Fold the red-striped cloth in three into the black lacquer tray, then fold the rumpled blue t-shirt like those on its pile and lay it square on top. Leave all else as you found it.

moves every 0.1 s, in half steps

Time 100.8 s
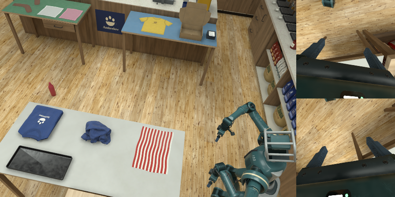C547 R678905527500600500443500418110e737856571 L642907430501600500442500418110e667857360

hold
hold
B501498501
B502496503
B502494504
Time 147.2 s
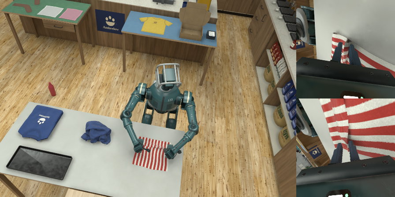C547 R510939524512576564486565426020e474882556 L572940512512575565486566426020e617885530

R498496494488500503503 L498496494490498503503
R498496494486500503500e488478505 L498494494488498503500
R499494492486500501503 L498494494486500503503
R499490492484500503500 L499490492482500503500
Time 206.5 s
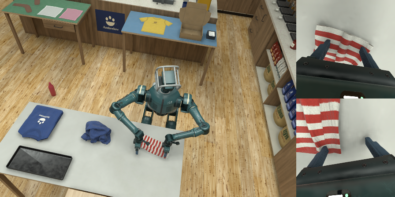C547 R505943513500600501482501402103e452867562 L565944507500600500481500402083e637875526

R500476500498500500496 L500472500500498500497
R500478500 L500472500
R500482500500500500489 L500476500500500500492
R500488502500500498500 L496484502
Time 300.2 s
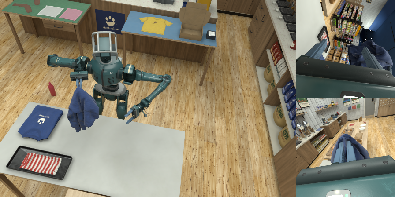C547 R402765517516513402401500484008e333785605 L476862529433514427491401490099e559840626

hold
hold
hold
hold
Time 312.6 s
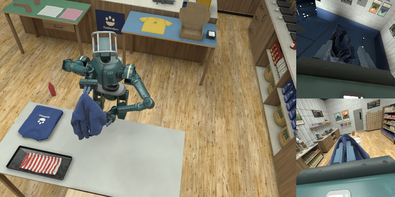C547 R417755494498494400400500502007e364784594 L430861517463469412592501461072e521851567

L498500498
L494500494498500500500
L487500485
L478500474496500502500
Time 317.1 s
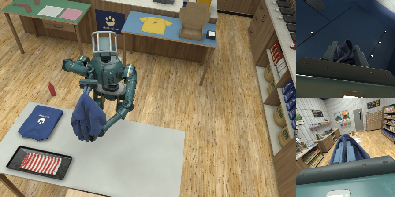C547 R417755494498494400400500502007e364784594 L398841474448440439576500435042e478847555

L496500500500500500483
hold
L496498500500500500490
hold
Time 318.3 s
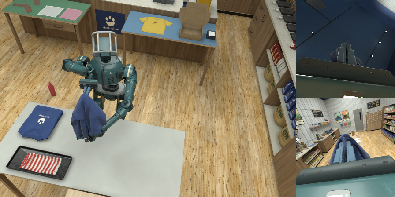C547 R417755494498494400400500502007e364784594 L397841473448440439576500435003e477847555

hold
hold
hold
hold
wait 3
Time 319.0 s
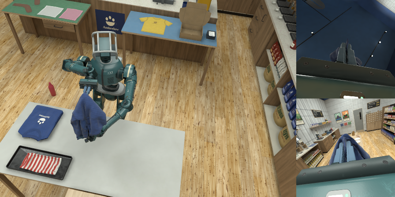C547 R417755494498494400400500502007e364784594 L397841473448440439576500435003e477848555

R496500502500498500500 L506498500498498498500
R492504503 L514498501496496494500
R486508505502498500500 L524498502495494488500e532482496
R481510507504498502500 L534500503493492483500e540478495
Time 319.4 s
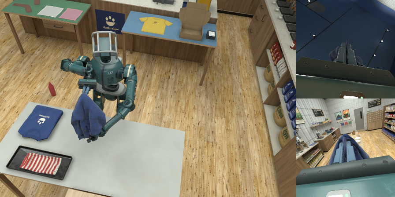C547 R415756494499495400400500501007e361784594 L399840474447441439578495437003e481846555

R475512508504496502500 L544498503492490479500
R473516510504496500500 L550498506490490475500
R469518510504496500500e457498511 L556496506486488473500
R469520512506496500500 L558496504486486471500
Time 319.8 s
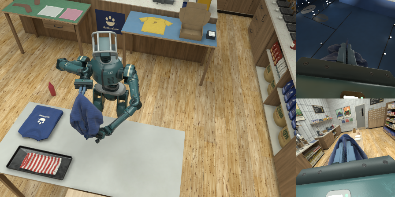C547 R410759496502498400400499498007e353784596 L410840474442446439580476445003e494841555

R467520511506494500500 L558496504486486469500
R469520512506494500500 L558496506486486469500e559466513
R471520512506496500500 L556496508486486471500
R475522510506496502500 L550494508488486473500
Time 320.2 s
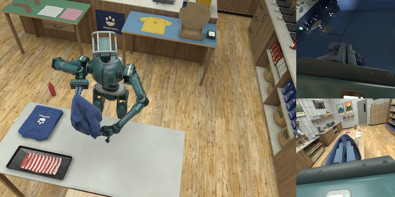C547 R402764499506504400400499494007e344785598 L424839476437455437576451458003e507834558

R477522510504496502500 L548494508488486473500
R477522510504496500500 L544492507488488473500
R477522510506496500500 L546486508488488473500
R479524510506494500500 L545482510488488473500e542468525
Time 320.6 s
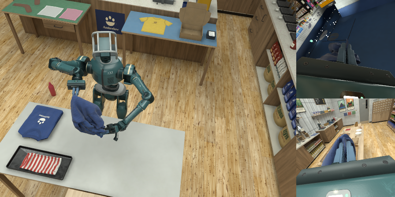C547 R398768501509507401400498491007e337787600 L433837477434461435569435469003e518829563

R479526512504494500500 L547478510488486473500e542468527
R477526514504496502500 L545476510488486473500
R479528512506496502500 L545474512488486473500
R483530513506494500500 L543472513486486471500e545490536
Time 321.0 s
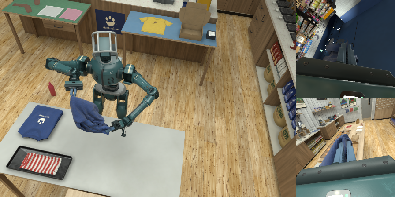C547 R393775504513511402401497486007e330790602 L444832480434470431554418484003e527823569

R485530511506494500500 L539468511486486471500e543490537
R487530511506496500500 L537468511488488471500
R491530509506496502500 L533468513488486471500
R497530510506494502500e485506509 L527468514486486471500
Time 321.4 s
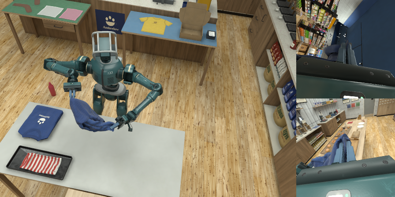C547 R390782507517516403402497483007e325793604 L452825483436477427536407497003e535820577

R501532510506494500500e485506509 L523466516484492471500
R503532508506494500500e488508505 L521464516482496469500
R504536506506494500500e490510501 L519460516480498468500e522498526
R505538508506494502500 L519458517480498468500e522504526
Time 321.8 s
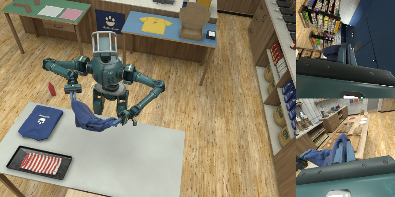C547 R391790508521520404402498478007e322795605 L456817486433483427513401511003e540817583

R505540508506494502500 L519456517480498468500
R507538509506494500500 L517452519480498468500
R507538509508494501500 L515450517480498468500
R507538509508494503500 L511450517480498468500
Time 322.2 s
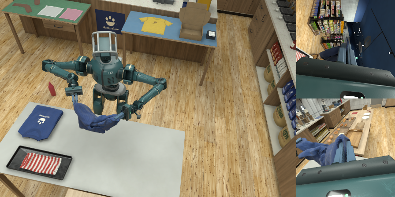C547 R393798510525526407404498474007e320798605 L460806489431488428489404526003e544815589

R507536509506494502500 L509452515480498468500
R507534509506494500500 L507454515480500470500
R506532506506494500500 L507458513482498471500
R508530505506494502500e498502500 L505458512482498471500e486448525
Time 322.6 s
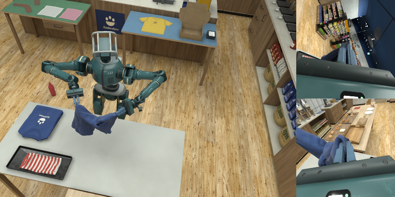C547 R394805512528529409405498470007e318800605 L462798492430494429470412537003e541801595

R510528505506494502500 L503458510482498471500e490464519
R512526505506494500500 L501460508482498471500e493474515
R514528505508494501500 L501460508480498470500e491476513
R516528503508494503500 L499456508480498468500e489476513
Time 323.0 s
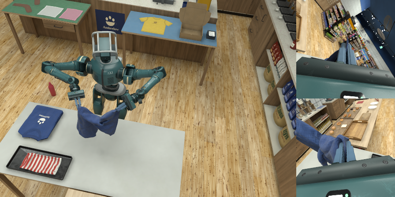C547 R396811513532534411406499466007e318801605 L462789494430499429452427548003e539794598

R518526503508494503500 L497456510480498468500e487476511
R516526503506494500500 L499458508480498470500e487474511
R516524503506494500500 L500462506480498470500e487474511
R516522503506494500500 L500464506482498473500e487478509
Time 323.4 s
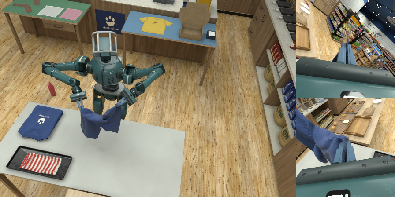C547 R400817513535539415408499461007e319802603 L462779496432506427435450557003e536788601

R516518503506494502500 L498468506486498477500e487482507
R512516501 L500472504487498481500e490486505
R508510501502498500500 L500482504491498487500e494492504
R506506500502498500500 L500488502495500492500e498496502
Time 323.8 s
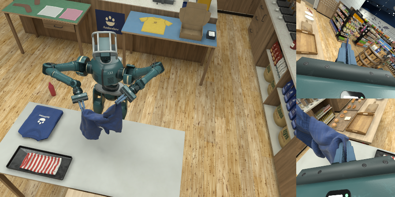C547 R403820514537542417409500459007e320802601 L462774497433508426429463560003e534785602

R504502500502498500500 Le498498500
L500498500
hold
hold
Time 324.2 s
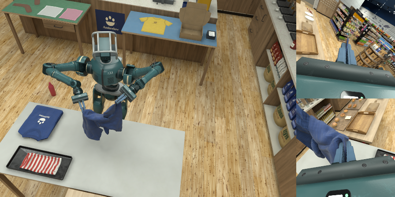C547 R403820514538543418409500458007e321802601 L462773497433509426429464560003e534785602

hold
hold
hold
hold
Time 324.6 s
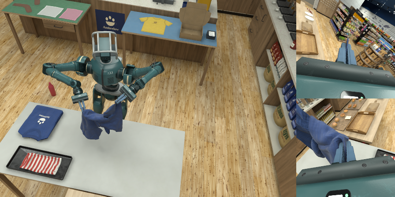C547 R403820514538542418409500458007e321802601 L462773497433509426429464560003e534785602

hold
hold
hold
hold
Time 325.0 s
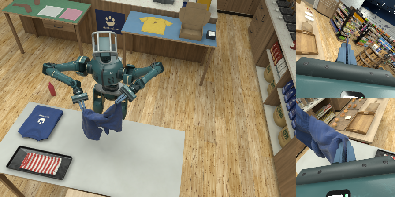C547 R403820514538542418409500458007e321802601 L462773497433509426429464560003e534785602

hold
hold
hold
hold
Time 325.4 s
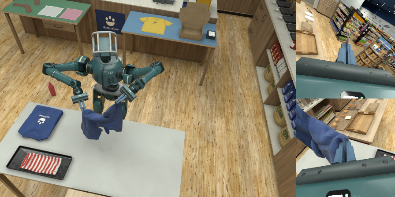C547 R403820514538542418409500458007e321802601 L462773497433509426429464560003e534785602

hold
hold
hold
hold
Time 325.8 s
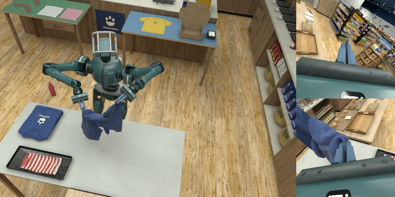C547 R403820514538542418409500458007e321802601 L462773497433509426429464560003e534785602

hold
hold
hold
hold
hold
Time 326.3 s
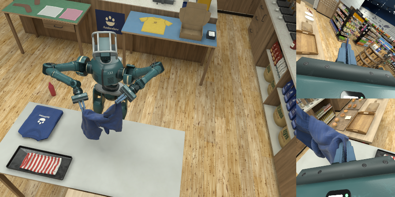C547 R403820514538542418409500458007e321802601 L462773497433509426429464560003e534785602

hold
hold
hold
R508506501502496502500 L500498500
R520514500506494502500 L500496500
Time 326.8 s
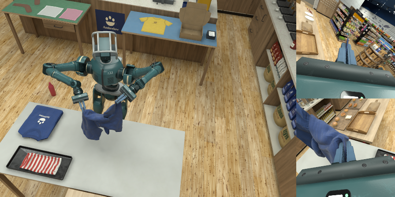C547 R404821514539544419410500457007e321802601 L462773497433509426429464560003e534785602

R534524497510490505500 L500494502e502504496
R544530495512486507500 L500490502e502504496
R547534494513484507500 L502490500e500502496
R544532495513484507500 L500490500e500502496
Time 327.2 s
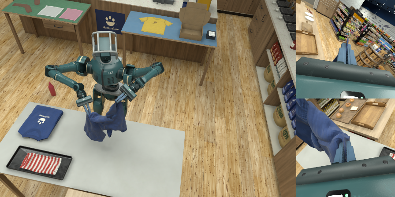C547 R414828512544553427415500448007e327803596 L462771497433509426429464560003e534785601

R536528497510486507500 L500490500e500502496
R526520498506492504503 L500490500e500502498
R514512499504496502500 L500490502e500502498
R502506500502498500511 Le500502498
